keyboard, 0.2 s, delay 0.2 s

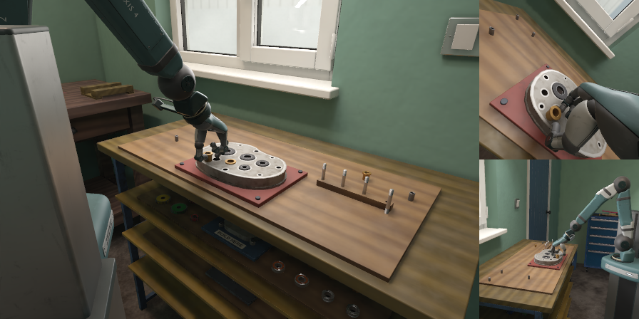R -70 327 721, -4 100 -4, 68 6 73, 15, tips 17 26 106, 17 67 112, 7 44 74. Base. Camera 385, 0 41 91, 100 -1 0

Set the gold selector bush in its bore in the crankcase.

> a2 r2 w3 i1
